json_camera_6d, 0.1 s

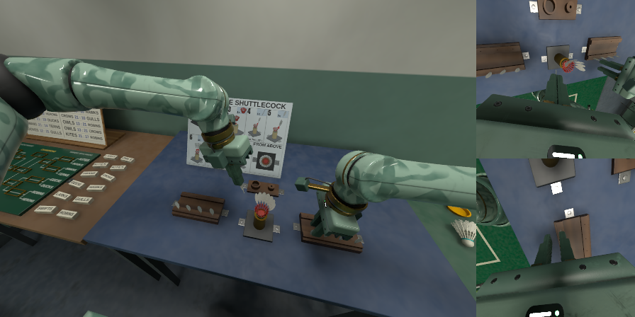R 205 182 415, -9 74 67, 20 -65 73, 16. L 0 56 414, 30 79 54, 85 4 -53, 0. Base. Camera 1354, 0 -75 -66
{"right": {"position": [0.205, 0.182, 0.415], "rotation": [-0.975, -0.200, 0.095, 0.204, -0.647, 0.735], "gripper": 0.016}, "left": {"position": [0.000, 0.056, 0.414], "rotation": [0.438, -0.615, 0.655, 0.847, 0.039, -0.530], "gripper": 0.000}, "base": [0.000, 0.000, 0.000]}

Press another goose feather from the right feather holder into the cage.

{"right": {"position": [0.205, 0.182, 0.415], "rotation": [-0.975, -0.200, 0.095, 0.204, -0.647, 0.735], "gripper": 0.016}, "left": {"position": [0.021, 0.073, 0.415], "rotation": [0.342, -0.629, 0.698, 0.880, -0.045, -0.472], "gripper": 0.000}, "base": [0.000, 0.000, 0.000]}
